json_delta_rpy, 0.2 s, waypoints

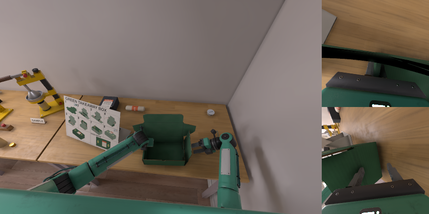R 503 -162 952, -2 81 -59, 1 -59 -81, 69. L 537 131 903, 33 -4 -94, 2 -100 5, 9. Base. Camera 134 6 1732, 67 5 -74, 7 -100 0

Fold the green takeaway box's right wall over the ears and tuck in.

{"right": {"position": {"x": 0.0, "y": 26.2, "z": 12.5}, "rotation": {"roll": -2.0, "pitch": -0.1, "yaw": 0.0}, "grip": 0.64}, "left": {"position": {"x": 0.8, "y": -0.7, "z": -1.9}, "rotation": {"roll": 3.1, "pitch": -0.7, "yaw": 0.0}, "grip": 0.00}, "base": {"forward": 0.0, "left": 0.1, "turn_left": 0.0}}
